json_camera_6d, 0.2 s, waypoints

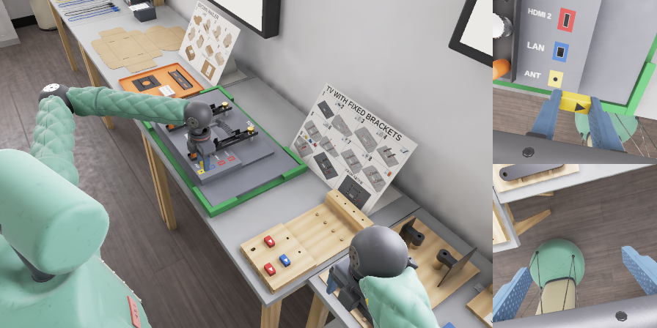R 209 293 747, 0 72 69, 54 58 -61, 110. L -147 1 1302, 0 72 69, 54 58 -61, 33. Camera 1019, 0 -72 -69
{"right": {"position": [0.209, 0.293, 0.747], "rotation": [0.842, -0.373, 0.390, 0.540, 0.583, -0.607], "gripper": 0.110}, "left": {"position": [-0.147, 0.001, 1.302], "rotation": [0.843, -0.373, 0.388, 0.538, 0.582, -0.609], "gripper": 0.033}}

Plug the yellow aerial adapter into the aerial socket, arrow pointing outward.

{"right": {"position": [0.210, 0.293, 0.747], "rotation": [0.842, -0.373, 0.390, 0.540, 0.583, -0.607], "gripper": 0.110}, "left": {"position": [-0.157, -0.007, 1.321], "rotation": [0.842, -0.375, 0.387, 0.539, 0.585, -0.606], "gripper": 0.023}}
